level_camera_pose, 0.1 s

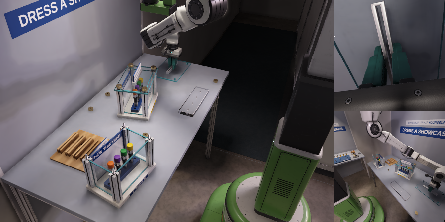R 42 851 1539, 0 100 1, -91 0 41, 15. Base. Camera 906, 1 61 79, 100 -1 0
R510713635500600501409500541015 B500500500

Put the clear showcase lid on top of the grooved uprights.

R508700628500600500409500541000
